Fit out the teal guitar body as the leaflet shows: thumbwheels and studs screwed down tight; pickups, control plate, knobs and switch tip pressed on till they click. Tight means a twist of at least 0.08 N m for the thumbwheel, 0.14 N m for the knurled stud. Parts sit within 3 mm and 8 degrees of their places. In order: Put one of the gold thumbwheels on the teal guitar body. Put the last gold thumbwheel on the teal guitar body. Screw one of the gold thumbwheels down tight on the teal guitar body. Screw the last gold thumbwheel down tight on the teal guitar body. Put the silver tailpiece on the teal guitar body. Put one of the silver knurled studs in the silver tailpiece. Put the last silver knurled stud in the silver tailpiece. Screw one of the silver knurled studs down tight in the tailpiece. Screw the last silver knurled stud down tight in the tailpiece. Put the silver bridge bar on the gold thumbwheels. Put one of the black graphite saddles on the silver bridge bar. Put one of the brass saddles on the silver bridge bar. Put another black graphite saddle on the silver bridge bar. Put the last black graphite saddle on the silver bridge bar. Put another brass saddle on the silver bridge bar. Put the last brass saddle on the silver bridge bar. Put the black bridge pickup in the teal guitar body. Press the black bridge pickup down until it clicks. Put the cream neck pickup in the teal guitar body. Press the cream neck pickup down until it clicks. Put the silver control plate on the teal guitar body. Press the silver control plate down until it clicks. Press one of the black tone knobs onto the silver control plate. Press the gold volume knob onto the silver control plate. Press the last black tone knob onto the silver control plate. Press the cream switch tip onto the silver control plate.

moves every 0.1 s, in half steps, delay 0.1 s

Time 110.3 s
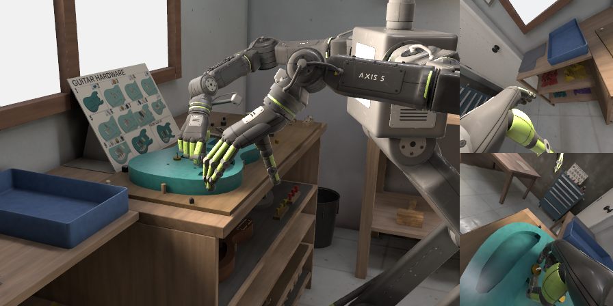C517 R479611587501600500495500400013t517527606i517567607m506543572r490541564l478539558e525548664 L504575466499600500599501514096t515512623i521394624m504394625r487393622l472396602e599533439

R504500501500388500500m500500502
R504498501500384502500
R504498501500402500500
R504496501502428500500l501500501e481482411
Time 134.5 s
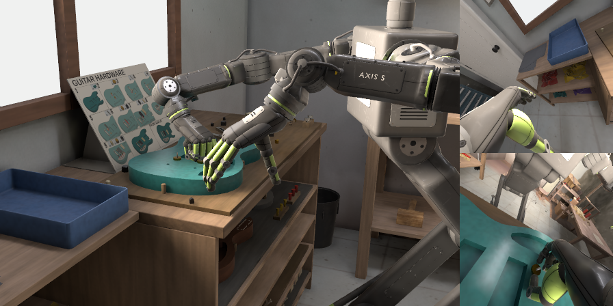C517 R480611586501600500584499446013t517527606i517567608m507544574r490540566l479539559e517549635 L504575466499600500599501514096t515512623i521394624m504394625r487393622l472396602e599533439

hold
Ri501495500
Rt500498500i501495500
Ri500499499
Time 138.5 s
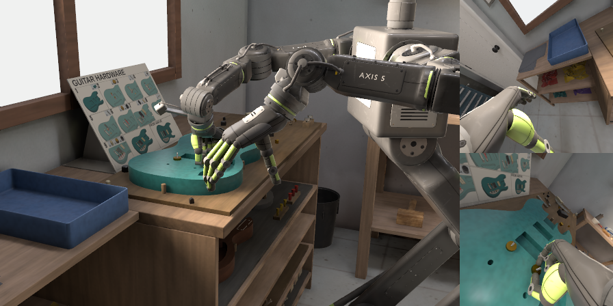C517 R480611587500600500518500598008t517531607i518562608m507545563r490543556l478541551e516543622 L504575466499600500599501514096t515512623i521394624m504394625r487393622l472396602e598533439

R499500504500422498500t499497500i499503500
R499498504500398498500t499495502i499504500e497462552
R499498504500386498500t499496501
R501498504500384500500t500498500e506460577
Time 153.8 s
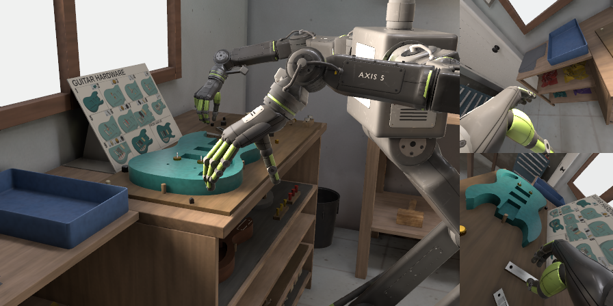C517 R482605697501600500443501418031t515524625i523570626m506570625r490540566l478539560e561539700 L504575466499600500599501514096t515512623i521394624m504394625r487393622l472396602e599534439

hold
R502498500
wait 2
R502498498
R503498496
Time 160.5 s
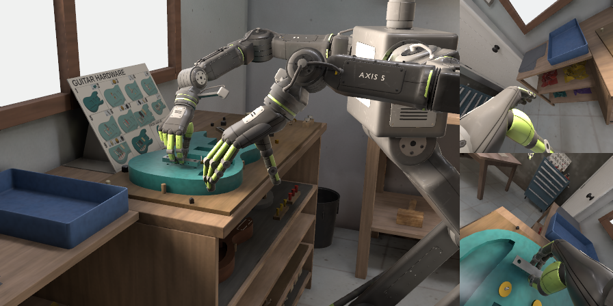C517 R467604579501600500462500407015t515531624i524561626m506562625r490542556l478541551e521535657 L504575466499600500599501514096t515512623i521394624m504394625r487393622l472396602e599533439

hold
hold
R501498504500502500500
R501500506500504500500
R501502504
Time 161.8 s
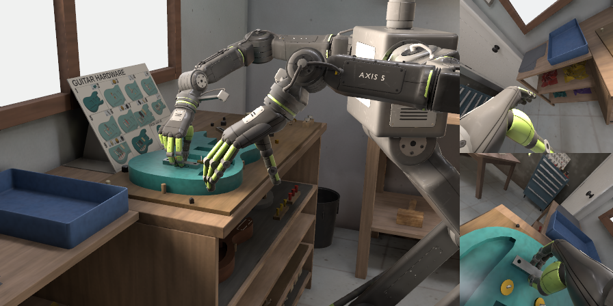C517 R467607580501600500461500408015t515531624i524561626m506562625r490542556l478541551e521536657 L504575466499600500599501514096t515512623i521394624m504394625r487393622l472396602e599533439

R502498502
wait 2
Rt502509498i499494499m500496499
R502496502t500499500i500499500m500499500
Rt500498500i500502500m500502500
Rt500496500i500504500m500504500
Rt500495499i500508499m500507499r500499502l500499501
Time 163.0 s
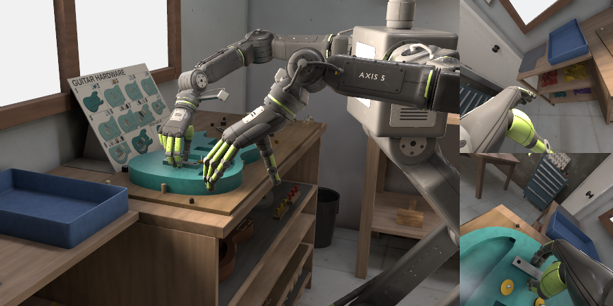C517 R466607580501600500461500408029t515525624i524569625m506569625r490540562l479539556e521536657 L504575466499600500599501514096t515512623i521394624m504394625r487393622l472396602e599533439

R502476502r500500502l500500502
R502462502r500500502l500500502
R502454502r500500502e502474502
R502456502r500500502l500500502e502472500
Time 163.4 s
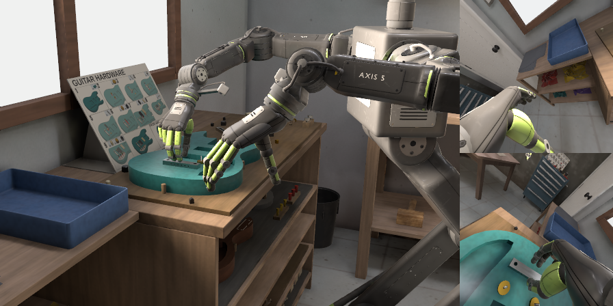C517 R466600580501600500461500408029t515525624i524568625m506569625r490540564l478539558e521532658 L504575466499600500599501514096t515512623i521394624m504394625r487393622l472396602e599533439

R502468502r500500502
R504484503
hold
R502496502
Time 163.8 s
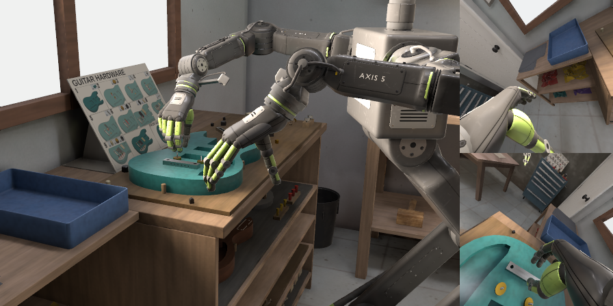C517 R466596580501600500461500408029t515525624i524568625m506569625r490540566l478539559e522530659 L504575466499600500599501514096t515512623i521394624m504394625r487393622l472396602e599534439

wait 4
R502498500
hold
hold
hold
B500501497
B500503488
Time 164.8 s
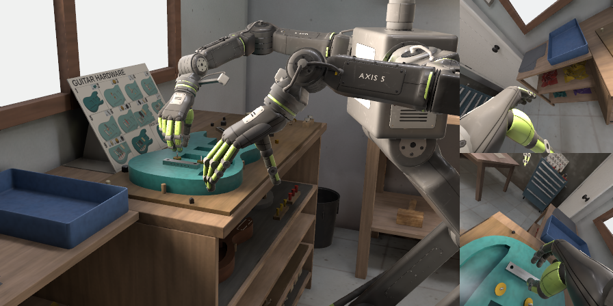C517 R466595580501600500461500408029t515525624i524568625m506569625r490540566l478539559e522529658 L504575466499600500599501514096t515512623i521394624m504394625r487393622l472396602e598534439

B501506474
B502509461
B503512449
R500498500 B503514440
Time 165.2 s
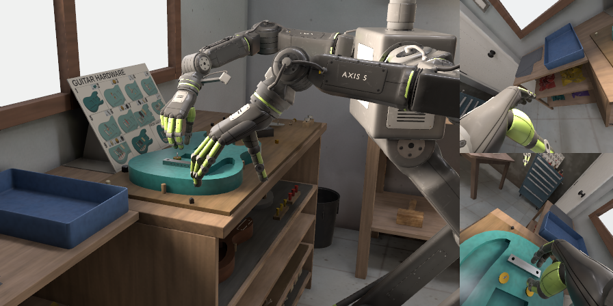C517 R467595589501600500453500412029t515525624i524568625m506569625r490540566l478539559e531530663 L494575472499600500600501505096t515512623i521394624m504394625r487393622l472396602e583534437

B503515432
B503516428
B504517425
B504517425
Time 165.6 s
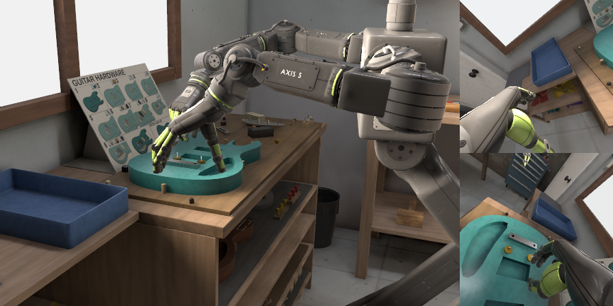C517 R472595611501600499436500424029t515525624i524568625m506569625r490540566l478539559e550530670 L474575491500600500599500484096t515512623i521394624m504394625r487393622l472396602e553534438

B504517428
B503515434
B503513441
B502511451
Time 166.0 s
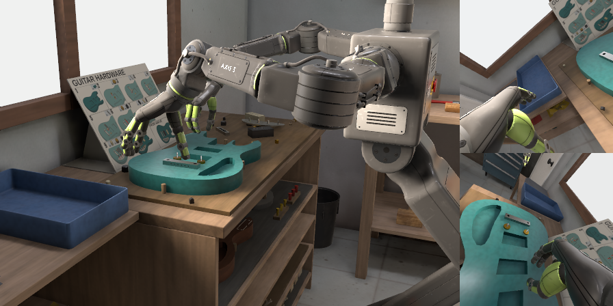C517 R481595631501600499421500439029t515525624i524568625m506569625r490540566l478539559e570530673 L458576513500600501593500464096t515512623i521394624m504394625r487393622l472396602e525534445

B501509463
B501506476
B501502489
hold
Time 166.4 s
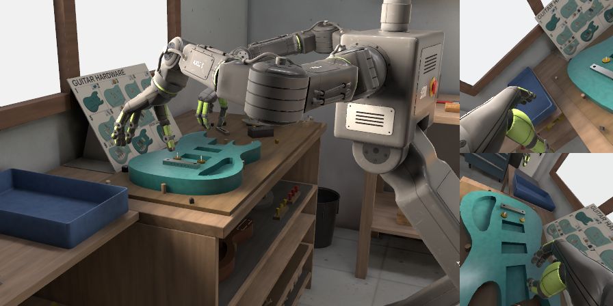C517 R487595640501600499415500447029t515525624i524568625m506569625r490540566l478539559e577530673 L453575525500600501589501455096t515512623i521394624m504394625r487393622l472396602e515534449

hold
hold
hold
hold
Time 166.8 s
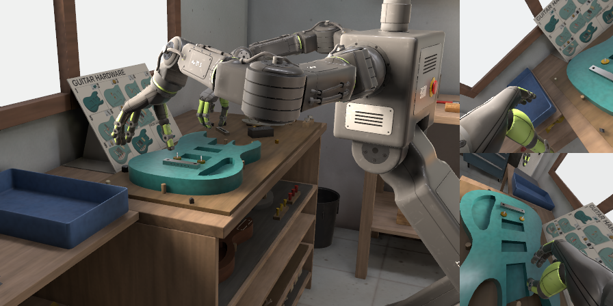C517 R487595640501600499415500447029t515525624i524568625m506569625r490540566l478539559e577529673 L453575525500600501589501455096t515512623i521394624m504394625r487393622l472396602e515534449

hold
hold
R516490514500502500500
R532482532500504500500t501505499i500498500m500497499r500500499
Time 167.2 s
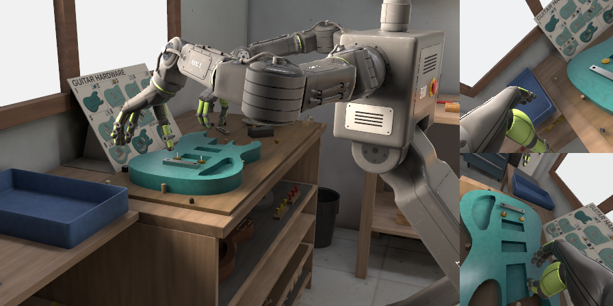C517 R487595640501600499415500447028t515525624i524568625m506569625r490540566l478539559e578529674 L453576525500600501589501455096t515512623i521394624m504394625r487393622l472396602e515534449

R553484557500506500500t500501500i500501500m500499500r500499500
R570490578500510500500t501507499i499497500m500497499r500500499e576492536
R583494592500512500500t500498500i499500500m500501500r500500501e588494536
R586494594500512500500t500504499i500497499m500497499r500501499e595504533
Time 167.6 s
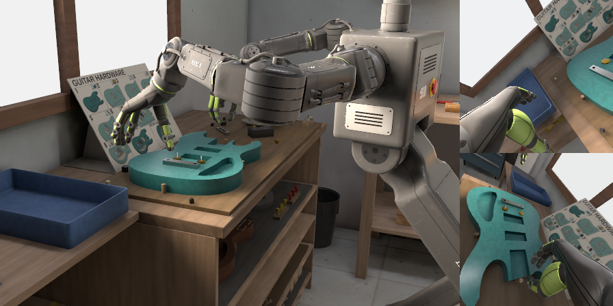C517 R499593654500600500412500452023t515529624i523567625m506566625r490540566l478539559e594527681 L453575525500600501589501455096t515512623i521394624m504394625r487393622l472396602e515534449

R588498594500512500500t500497501i501500500m500501501r500500501e595512527
R586498596500512500500e592508518
R586502596498512498500e587512511
R586498596498512500500e580512506
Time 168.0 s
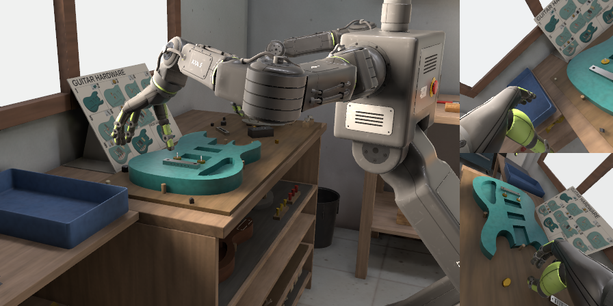C517 R518592674500600500408500461025t515527624i524566625m506567626r490540566l478539559e615530685 L453576525500600501589501455096t515512623i521394624m504394625r487393622l472396602e515534449

R588498596500512500500e581508501
R588498594500512498500
R586498594500512498500
R586498596500512500500
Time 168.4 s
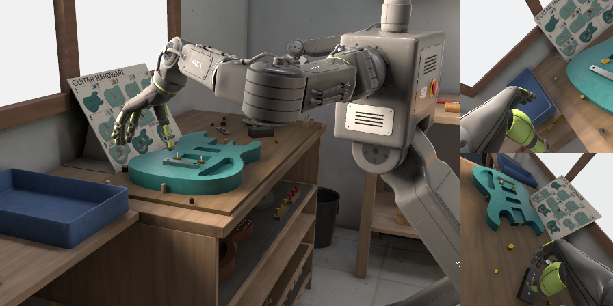C517 R537592695501600499405500469025t515526625i524566625m506567626r490540566l478539559e631532685 L453575525500600501589501455096t515512623i521394624m504394625r487393622l472396602e515534449

R586498596500512500500
R586498596500512500500e535502493
R585500594502512498500
R585502594502512498500
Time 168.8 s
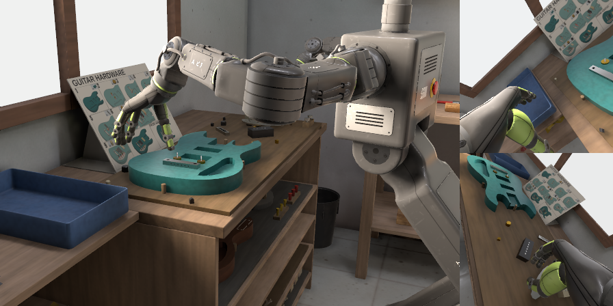C517 R555592716500600499402500478025t515526625i524566625m506567626r490540566l478539559e640534683 L453575525500600501589501455096t515512623i521394624m504394625r487393622l472396602e515534449

R581514589500510500500
R574528580500510500500
R551538557500508498500
R530540532
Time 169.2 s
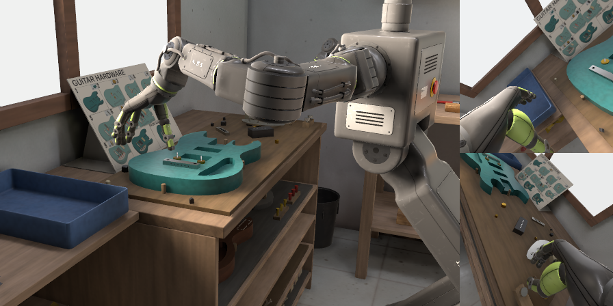C517 R572597734501600499401500486025t515526625i524566625m506567626r490540566l478539559e639537683 L453575525500600500589501455096t515512623i521394624m504394625r487393622l472396602e515534449

R512532514502502500500
R503520504
R500508500
R500500498
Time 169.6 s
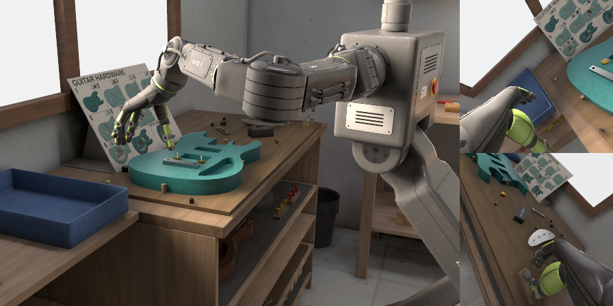C517 R575603738501600500401501487025t515526625i524566625m506567626r490540566l478539559e638539684 L453575525500600500589501455096t515512623i521394624m504394625r487393622l472396602e515534449

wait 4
R500498498
hold
hold
R498512500
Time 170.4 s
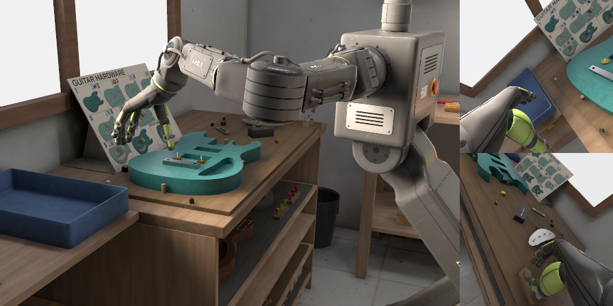C517 R575603737501600500401501487025t515526625i524566625m506567626r490540566l478539559e638539684 L453575525500600500589501455096t515512623i521394624m504394625r487393622l472396602e515534449

R496526501
R496532499
R498528498e490502503
R500518498
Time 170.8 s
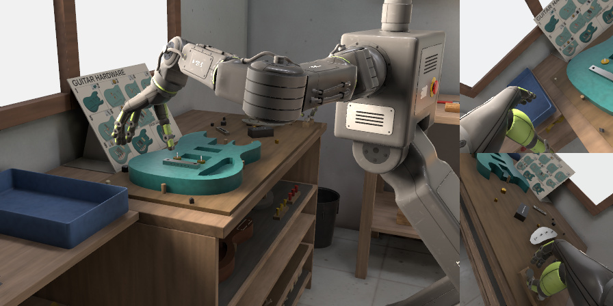C517 R574609737501600500401501487025t515526625i524566625m506567626r490540566l478539559e635540684 L453575525500600500589501455096t515512623i521394624m504394625r487393622l472396602e515534449

R500508500
hold
hold
hold
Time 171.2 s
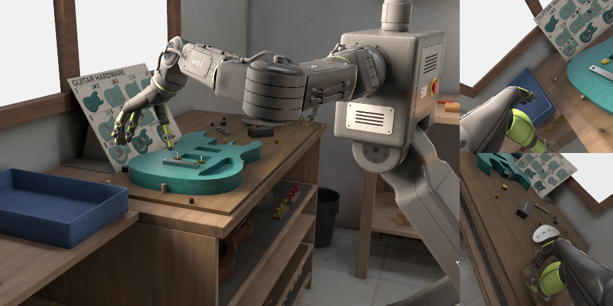C517 R574611738501600500401501487025t515526625i524566625m506567626r490540566l478539559e635540684 L453575525500600500589501455096t515512623i521394624m504394625r487393622l472396602e515534449

R502498498t500506500i500495500m500494500
hold
Rt500506500m500494500
Rt500506500i500495500m500494500
Rt500500499i500495500m500494499
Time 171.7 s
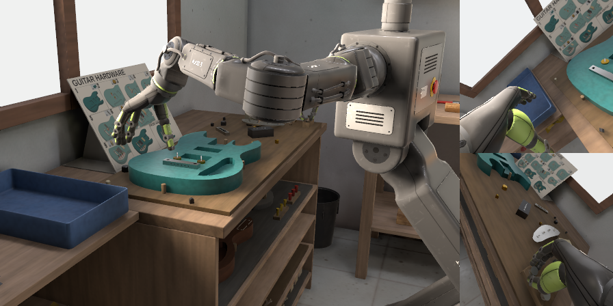C517 R574611738501600500401501487014t515532625i524561625m506561626r490540566l478539559e635540684 L453575525500600500589501455096t515512623i521394624m504394625r487393622l472396602e515534449

Rt500500499i500495500m500499499
Rt500507498i499499499m500497498
Rt501516496i499498499m500496498r500500498l501500499
Rt501518496i499497499m500494498r500500497l501500497 L499498496
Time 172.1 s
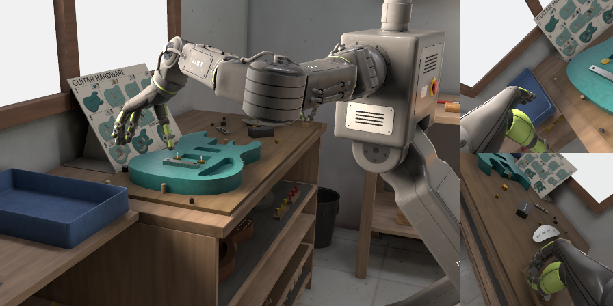C517 R574612737501600500401501487012t515532624i524560625m506559625r490540566l478539559e635540684 L453575525500600500589501455096t515512623i521394624m504394625r487393622l472396602e515534449

R502494500t501515496i499494498 L482498485500496500500
R500490500t501513496m499493497r500500497 L461500471500490500500
R498484498m499492496r500500497l501500498 L438500453500484500500
R500480498l501501498 L419500439500480500500
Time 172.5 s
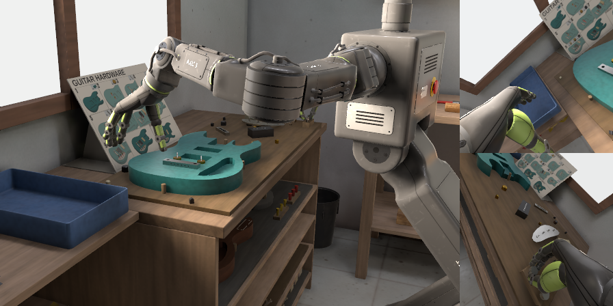C517 R574610738501600500401501487011t515534625i524560625m506560626r490540562l479539556e635540684 L445575520500600501592500461096t515512623i521394624m504394625r487393622l472396602e514534449

R500472498m500493497r500500497l500501498 L408500431500478500500
R500460498r500500497l500500498 L404500431500478500500
R500444498 L415498438500480502500
R497432494r500501497l500501498 L434498449500484502500
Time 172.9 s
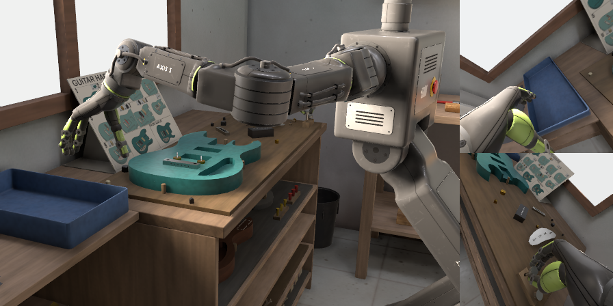C517 R574602738501600500401501487011t515534625i524559625m506559625r490540559l479540553e637538684 L425575506500600501597500476096t515512623i521394624m504394625r487393622l472396602e509537453

R485426476 L456498464498490502500
R470430456 L473498478498494502500
R451448431r500501499l500501499 L487498490500496502500
R433466409t501514496l500501499
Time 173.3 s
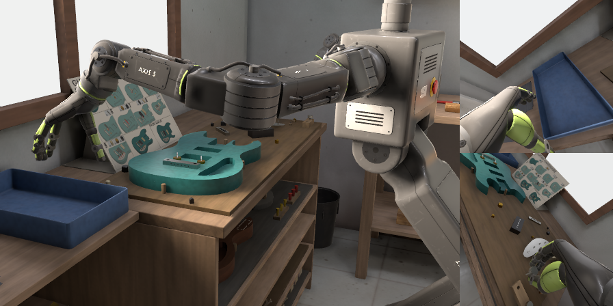C517 R567588729501600500401501487011t515534625i524559625m506559625r490541557l478541552e642534682 L418575501500600501598500481096t515512623i521394624m504394625r487393622l472396602e506538456

R427484398r499501499e506490497
R425494395t501516495i498493498m500492497r499501499e494488501
R423498395t501514496
R423498395t500513496i498494498m500493497r500502499
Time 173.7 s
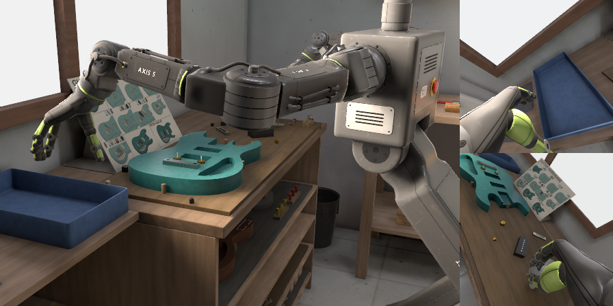C517 R550586707501600500401501487011t515534625i524560626m507560626r490542556l478542551e642532682 L418576501500600501598500481096t515512623i521394624m504394625r487393622l472396602e506538456

R423498395
R423498395498500502500e450486510
R425498395e440478508
R425498395
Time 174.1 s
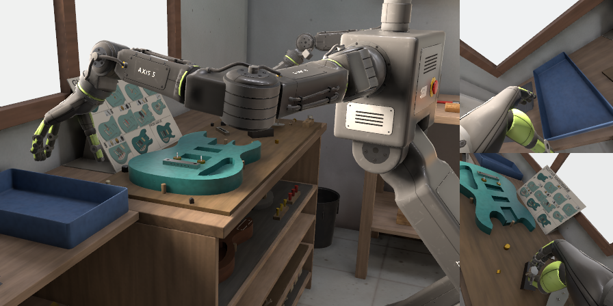C517 R533586684500600499401500487011t515533625i523560625m507560626r490543556l478542551e631529685 L418576501500600501598500481096t515512623i521394624m504394625r487393622l472396602e506539456

R425498393
R425496395500500502500
R423496395e402474491
R423498395
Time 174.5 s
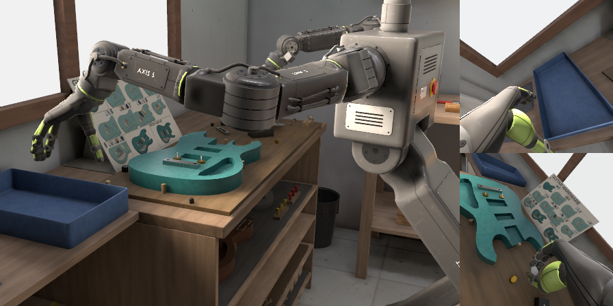C517 R516586661500600499401500486011t515533625i523560625m507560626r490543556l478542551e612524684 L418575501500600501598500481096t515512623i521394624m504394625r487393622l472396602e506539456

R425498397m499493497
R425498397t501516495i499492497m499492497
R425498397t501517494m499491496e394486460
R425498395t501518494i499491497e396486450
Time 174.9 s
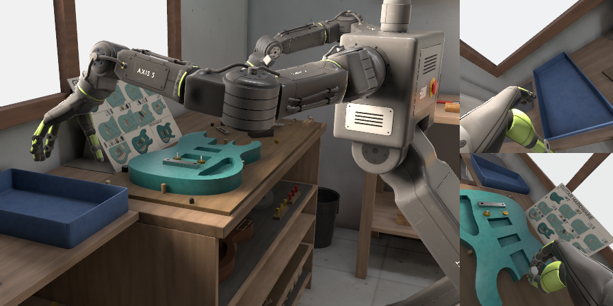C517 R498587639500600499401500486011t515534625i524559625m506559626r490543556l478542551e589521678 L418576501500600501598500481096t515512623i521394624m504394625r487393622l472396602e506538456

R425496395e397492440
R427498396500500502500e400500432
R427496398e405504425
R425496397e412508418
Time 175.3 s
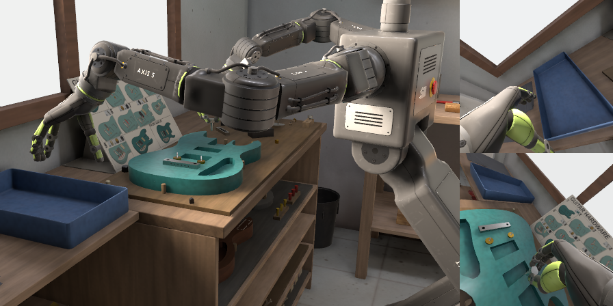C517 R481586616500600499401500486010t515534625i524559625m506559626r490543556l478542551e567520664 L418575501500600501598500481096t515512623i521394624m504394625r487393622l472396602e506538456

R425498397e417512408
R427500398e424516401
R426504400499500504500e429540398
R430514406e440572401
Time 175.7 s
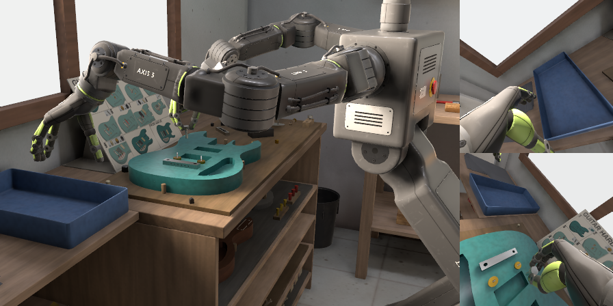C517 R464587593499600499401499486010t515534625i524559625m506559626r490543556l478542551e550525643 L418576501500600501598500481096t515512623i521394624m504394625r487393622l472396602e506538456

R450530433e460576422
R475536462e477558449
R491530489e491542475 Le498504502
R500520500t501515495i498493497m500492497e495530489
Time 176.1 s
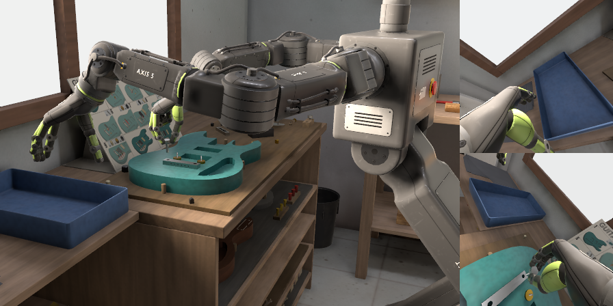C517 R456594583499600499401499486010t515534625i524559625m506559626r490543556l478542551e544538632 L418576501500600501598500481096t515512623i521394624m504394625r487393622l472396602e506539456

R502508502t501513496i498494498m500494498e499516494 Le500496500
hold
hold
Rm500493497
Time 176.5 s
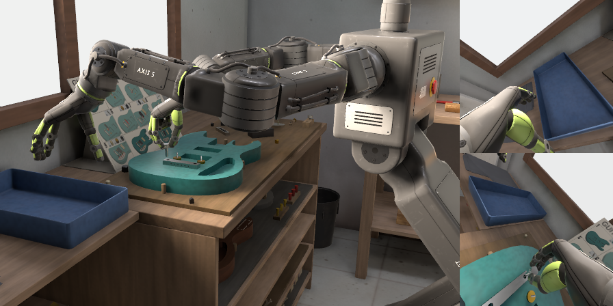C517 R456595583498600499401498486011t515534625i524560625m506560626r490543556l478542551e544540631 L418576501500600501598500481096t515512623i521394624m504394625r487393622l472396602e506538456

hold
hold
R506496503 L502494500
R505496505
hold
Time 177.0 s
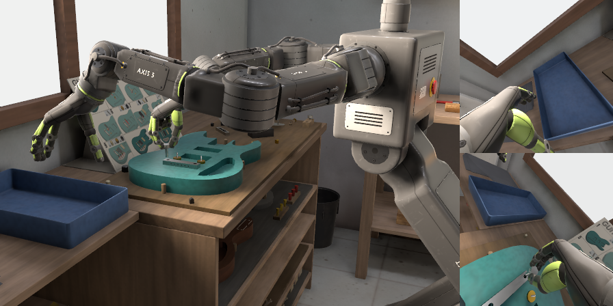C517 R456595583498600499401498486011t515534625i524560625m506560626r490543556l478542551e545540632 L417575501500600501598500481096t515512623i521394624m504394625r487393622l472396602e506538456

hold
hold
R508500499502500502500
R510502499501500504500e500514502
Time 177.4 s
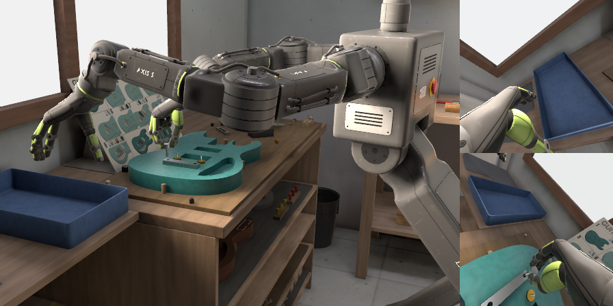C517 R457596583498600499401498486011t515534625i524560625m506560626r490543556l478542551e545540633 L417575501500600501598500481096t515512623i521394624m504394625r487393622l472396602e506538456

R508502501e502520502
R504506503e502518498
R502506502
R502504500
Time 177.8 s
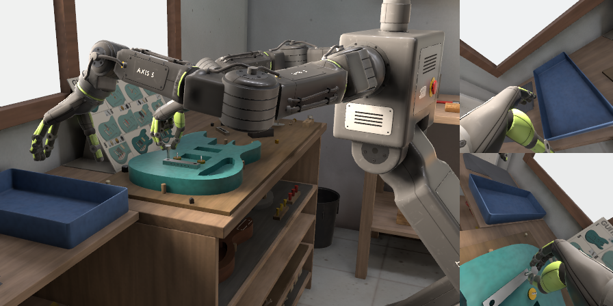C517 R457597584496600499401496486011t515534625i524560625m506560626r490543556l478542551e545543633 L418575501500600501598500481096t515512623i521394624m504394625r487393622l472396602e506538456

R504502501
R504502501
R504504501
Rt500512496
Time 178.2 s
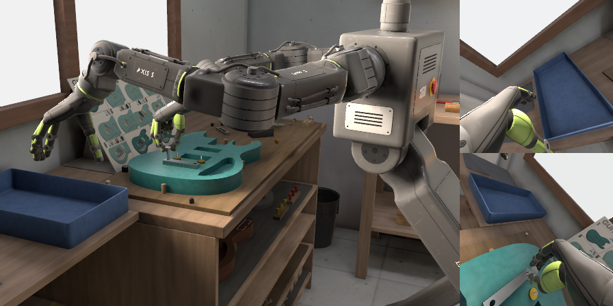C517 R457598584496600499401496486011t515534625i524560625m506560626r490543556l478542551e545544633 L418575501500600501598500481096t515512623i521394624m504394625r487393622l472396602e506538456

R502500500
hold
R504498501
hold
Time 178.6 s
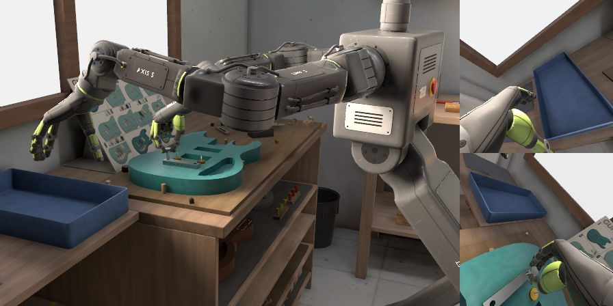C517 R457599583496600499401496486011t515533625i524560625m506560626r490543556l478542551e545544633 L417575501500600501598500481096t515512623i521394624m504394625r487393622l472396602e506538456

hold
R504502501
R504506499
R502506498
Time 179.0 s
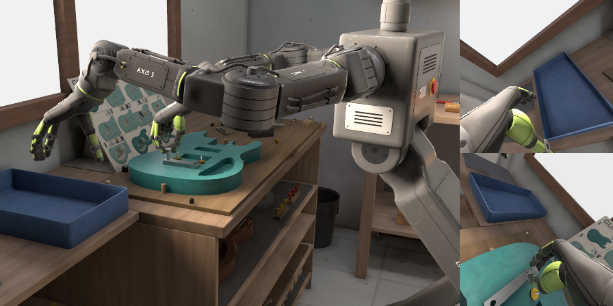C517 R457600583497600499401496486011t515533625i524560625m506560626r490543556l478542551e545544633 L417575501500600501598500481096t515512623i521394624m504394625r487393622l472396602e506538456

R502504500
R504502501
R504502501
R504502501
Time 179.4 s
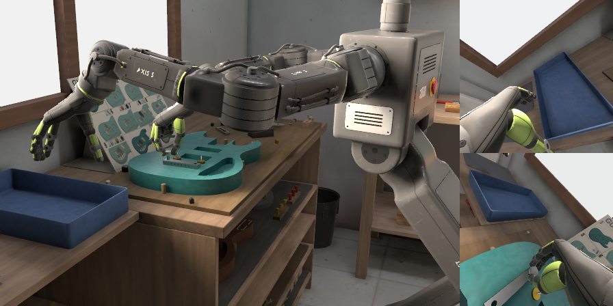C517 R457601583497600499401496486011t515533625i524559625m506560626r490543556l478542551e545545633 L417575501500600501598500481096t515512623i521394624m504394625r487393622l472396602e506538456

R502502500
R502502500
hold
hold
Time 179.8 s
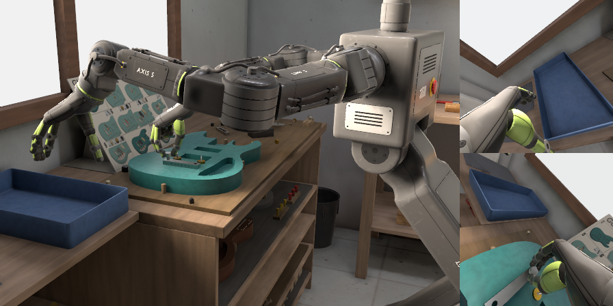C517 R457602583497600499401496486011t515533625i524559625m506559626r490543556l478542551e545546633 L417575501500600501598500481096t515512623i521394624m504394625r487393622l472396602e506538456

hold
R504502501
R504506501
R504506501
R504502501
